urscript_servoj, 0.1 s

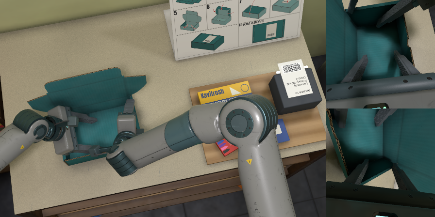R joints 110 4 -126 106 -120 71 34, 668 -6 55, 65 -15 -75, 73 -14 66, 75. L joints 92 40 -106 93 -67 51 -45, 644 112 19, 2 -52 -85, -100 -4 0, 83. Torso joints 584. Base. Camera 255 -6 1324, 31 -7 -95, -22 -97 0
servoj([1.9150, 0.0655, -2.1999, 1.8541, -2.0931, 1.2420, 0.5942]) # right
rq_move(105) # right
servoj([1.6036, 0.6900, -1.8440, 1.6273, -1.1699, 0.8868, -0.7799]) # left
rq_move(90) # left
set_torso([0.584])
set_base([0.000, 0.000, 0.0000])

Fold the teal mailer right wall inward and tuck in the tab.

servoj([1.9086, 0.0763, -2.1853, 1.7982, -1.9890, 1.1986, 0.4918]) # right
rq_move(85) # right
servoj([1.5966, 0.6817, -1.8616, 1.6266, -1.1951, 0.8818, -0.7762]) # left
set_torso([0.581])
set_base([0.000, 0.000, 0.0003])
